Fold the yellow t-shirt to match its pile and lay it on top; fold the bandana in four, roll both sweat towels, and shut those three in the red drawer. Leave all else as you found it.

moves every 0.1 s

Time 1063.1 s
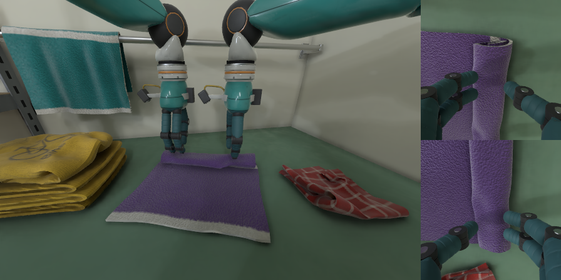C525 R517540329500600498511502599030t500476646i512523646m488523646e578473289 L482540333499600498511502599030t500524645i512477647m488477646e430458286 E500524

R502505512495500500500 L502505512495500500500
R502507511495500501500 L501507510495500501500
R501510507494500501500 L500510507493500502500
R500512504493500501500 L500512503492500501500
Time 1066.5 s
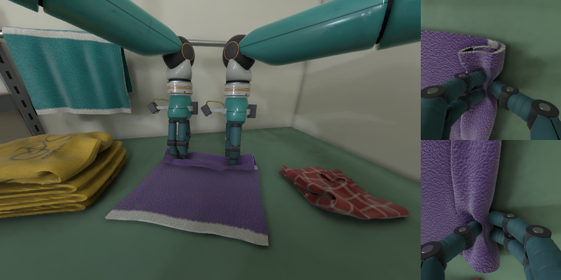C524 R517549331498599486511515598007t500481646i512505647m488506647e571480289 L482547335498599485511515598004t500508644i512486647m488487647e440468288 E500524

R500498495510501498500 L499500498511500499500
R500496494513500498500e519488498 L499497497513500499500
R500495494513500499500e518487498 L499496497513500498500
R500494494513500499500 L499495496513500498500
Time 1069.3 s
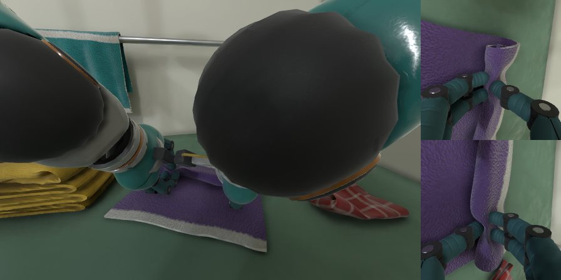C525 R514547309508571570507429570005t500483645i512505648m488506648e576479289 L479546313508571570508430571001t500508645i512490646m488490646e417459282 E500524

hold
hold
R500500496495500501500 L500500497495500501500
R500499493490500502500t500508497i500494496m500494496 L499499494490500502500t500494497i500504498m500504498
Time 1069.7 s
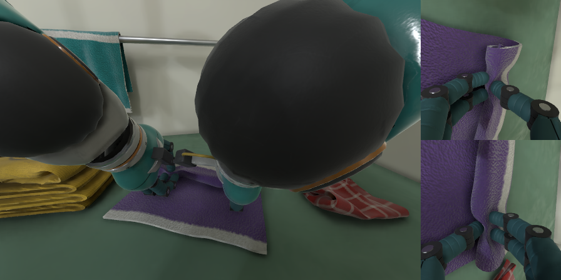C525 R515547308507574567508433574005t500483645i512505648m488506647e577479288 L479546312508574566509433574001t500508645i512490646m488490646e417459282 E500524

R500498495486500501500t500502499i500504498m500504498 L499498496486500502500t500503499i500498500m500498500
R500499499483500501500t500498500i500511499m500511499 L499499499483500502500t500510500i500493500m500493500
R500498501482500502500t500497501i500511500m500511500e512488498 L500498500482500502500t500510501i500492501m500493501
R500498500482500502500i500510500m500510500 L501497500482500503500t500509501
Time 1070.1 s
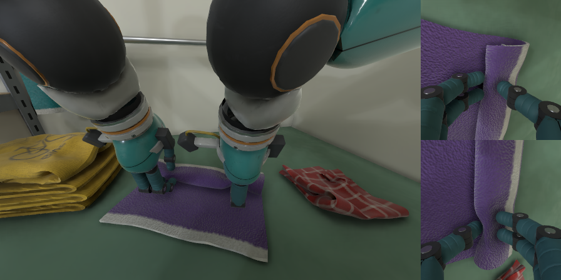C525 R514547307505589546510454588018t500481645i512516647m488516646e582475288 L479546310505589546510454588017t500517645i512483646m488483647e417450281 E500524

R500497500482500502500i500505500m500504500 L501496501483500503500t500504500m500497500
R500497501484500502500i500501500m500501500 L501497501484500502500t500501500i500499500m500499500
R500499501488500502500m500499500 L500499501487500501500
R500500501492500501500 L500500500491500501500e504497500
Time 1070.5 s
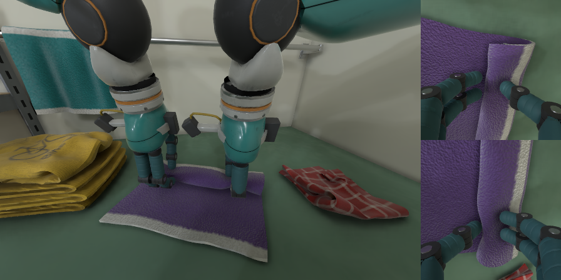C525 R514546306503596526511474596021t500480646i512519647m488518646e585473287 L479545310503597526511474596021t500520645i512482646m488482647e419445280 E500524

R500500501496500501500
R500500500 L500500500499500500500
hold
hold
hold
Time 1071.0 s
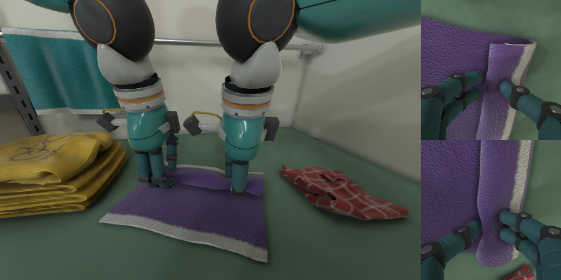C525 R514547307502597524511476596021t500480646i512518647m488518646e585473287 L479545310503597524511476596021t500520645i512482646m488482647e420445280 E500524

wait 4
R500500501 L500500501 B499500500
R499500504 L499500503 B497501498
R498499506500499500500 L498500505 B494501496
R497499509 L496499507500499500500 B492501494
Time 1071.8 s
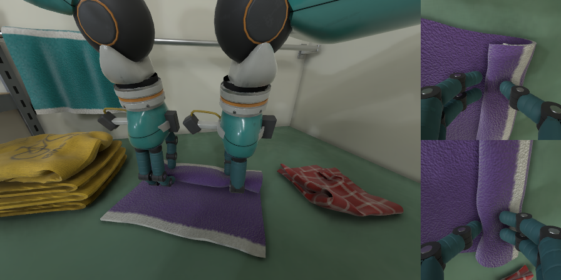C525 R514546308502597524510476597021t500480646i512518647m488518646e585473287 L478545312502597524511476597021t500520645i512482646m488482647e419445280 E500524

R496500511500498500500 L496499509500498500500 B489502493
R495500513 L496500511500498500500 B487503491
R494500514500498500500 L495501512500498500500 B486503490
R494500514500498500500 L494500512500498500500 B486502490
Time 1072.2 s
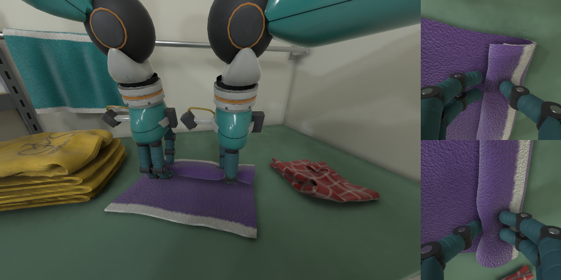C524 R512546315502597524507476597021t500480646i512518647m488518646e583474289 L476545317502597524507476597021t500520645i512482646m488482647e419446281 E500524

R495500514500498500500 L495500513500498500500 B487502491
R496500513 L496500512 B488502492
R496500512500499500500 L496500510500499500500 B489502493
R496500509500499500500 L496500508501499500500 B491502494
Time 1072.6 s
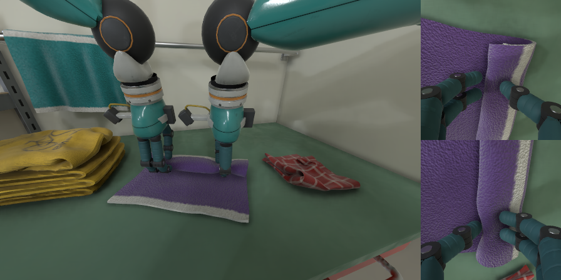C524 R510546320501597524506476597021t500480646i512518647m488518646e580474289 L474545321501597524505476597021t500520645i512482646m488482647e418448280 E500524

R498500506 L498500505501499500500 B494501496
R499500504500499500500 L499501503500499500500 B497501498
hold
hold
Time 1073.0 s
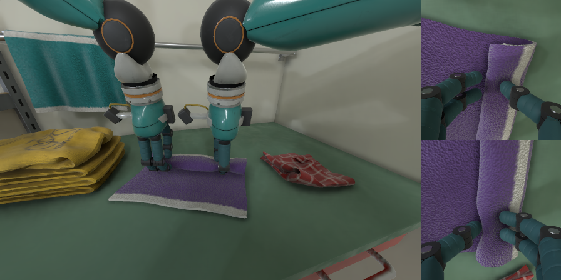C525 R509546321501597524504476597021t500480646i512518647m488518646e579474288 L474545322501597524504476597021t500520645i512482646m488482647e418448280 E500524

hold
hold
R500494499t500495500i500505500m500505500 L500494499t500505500i500495500m500495500
R500489498t500494500i500506500m500506500 L500488499t500506500i500494500m500494500
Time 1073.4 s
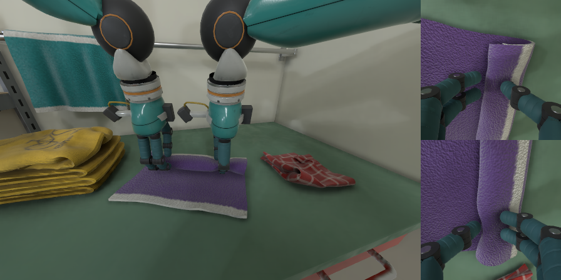C525 R509545321501597524504476597026t500478646i512520647m488520646e579474288 L474544322501597524505476597025t500522645i512479646m488480647e418447280 E500524

R500487499498501500500 L499487500498500500500
R500490501495501500500 L499489501495501501500
R500492505492502500500 L500492507492502501500
R500494507489502501500m500501500 L500494511489503501500
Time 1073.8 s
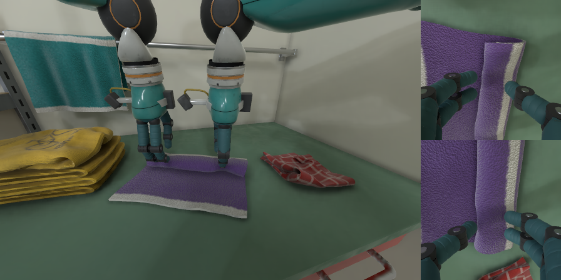C524 R509540322501599515507485599033t500475646i512524647m488524646e578472289 L474539324501599515507485599032t500525645i512476646m488476647e418446280 E500524

R500495508487503501500 L500496513487503501500
R500497510488503501500 L501497514488503501500
R500499512491502501500 L501500515491502501500
R500501512493500501500 L501502514493500501500
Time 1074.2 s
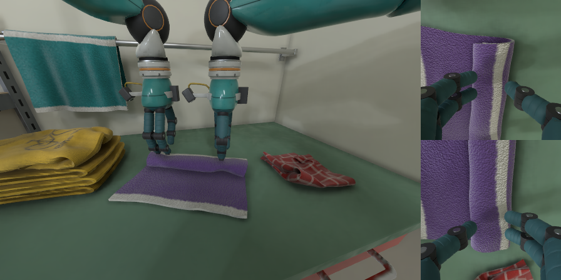C525 R509539326500600499510501599033t500474646i512524647m488524646e574473289 L474538330500600499510501599032t500525645i512476646m488476647e423452283 E500524

R501503513495500500500 L502503513495500501500
R501504513496500500500 L501505512496500501500
R501508510494500501500 L501508510493500501500
R501511506492500501500 L500511506490500501500
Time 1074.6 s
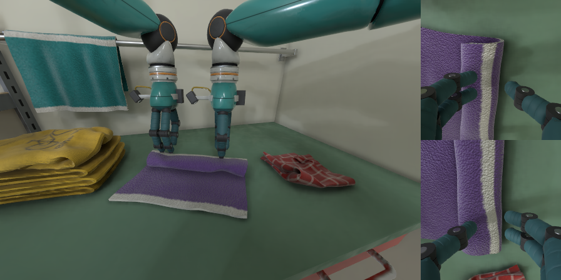C524 R510542330499599489510511599033t500474646i512524647m488525646e568476290 L474541334499599488510512599032t500525645i512476646m488476647e429459286 E500524

R501513503491500501500 L500514503490500501500e522519505
R500513502491500501500 L500514501491500501500e522518504
R500514500494500501500 L500514500493500501500e516517503
R500514499497500500500 L500515499496500501500e509514502
